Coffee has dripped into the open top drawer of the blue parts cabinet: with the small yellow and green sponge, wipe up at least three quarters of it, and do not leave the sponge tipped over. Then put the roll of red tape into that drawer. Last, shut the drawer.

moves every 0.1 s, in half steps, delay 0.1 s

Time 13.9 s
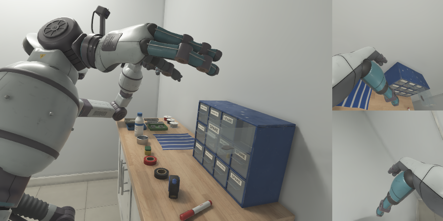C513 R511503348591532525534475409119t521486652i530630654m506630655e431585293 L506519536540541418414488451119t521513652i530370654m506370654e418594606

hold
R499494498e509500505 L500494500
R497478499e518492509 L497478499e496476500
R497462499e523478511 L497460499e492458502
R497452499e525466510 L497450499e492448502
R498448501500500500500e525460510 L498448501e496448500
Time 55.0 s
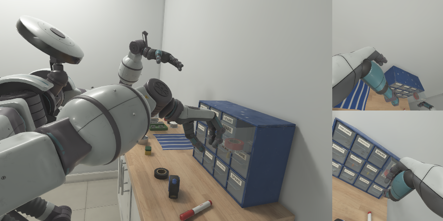C513 R540563404541590513586457527021t521537653i530578654m506578654e435548293 L506504536540541418414488451119t521514652i530370654m506370654e415578606

R542500513
R539500512
R536500514
R532500511
R527500509e518490509 Le500498500
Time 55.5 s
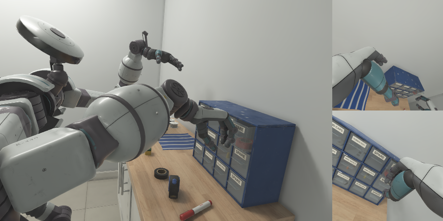C513 R552564408541590513586457527021t521537653i530578654m506578654e445546297 L506504536540541418414488451119t521514652i530370654m506370654e415578606

R523500507
R519498507
R515502504
R512500503
R511500504
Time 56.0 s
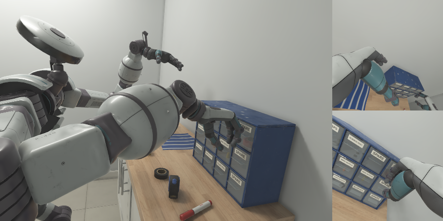C513 R556564409541590513586457527021t521537653i530578654m506578654e448544299 L506504536540541418414487451119t521514652i530370654m506370654e415577606

R511500504
Rm500504501
R508502503500498500500m500506502
Rm500508503
Rm500510503
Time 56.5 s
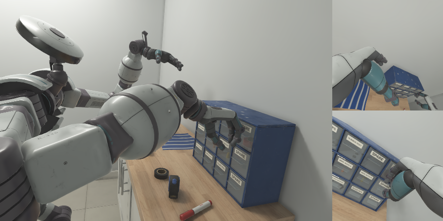C513 R557563410542590513585456527018t521537653i530578654m506572652e449544300 L505504535540541418414488451119t521514652i530370654m506370654e415578606

R504502503t500499500i500501500m500513503
R490498498t500496500i500505500m499518503
R472492493t500492500i500508500m499521502
R453486485t500490500i500510500m499523501
R437482479t500491500i500509500m500513499
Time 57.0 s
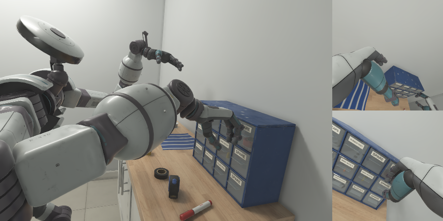C513 R553562409542590514585456528035t521532653i530584654m505590655e447545298 L506504536540541418414487451119t521514652i530370654m506370654e415578606

R429478476m500501499
R432480479m501494499
R450486484m500493500
R469492490
R487496495m500498500
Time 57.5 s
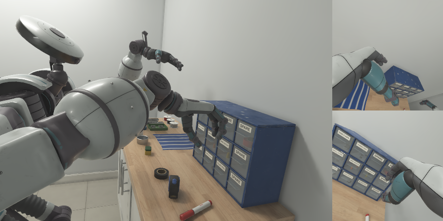C513 R538558403542590514585456528047t521525653i530591654m506593654e435547293 L505504536540541418414488451119t521514652i530370654m506370654e415578606

hold
R500500500
hold
hold
hold
